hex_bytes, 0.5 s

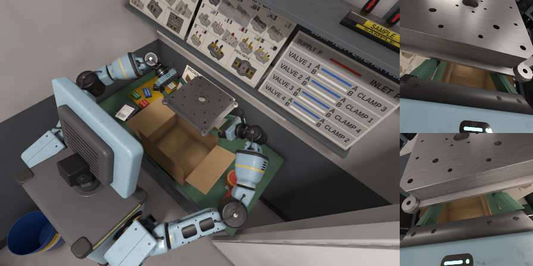R 170 750 485, -64 53 56, 68 4 73, 110. L -19 751 645, 67 52 -53, -61 -1 -79, 110. Base. Camera 2038, 10 87 49, 99 -11 0

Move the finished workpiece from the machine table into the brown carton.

800800800800800800000800800800800800800005894800801
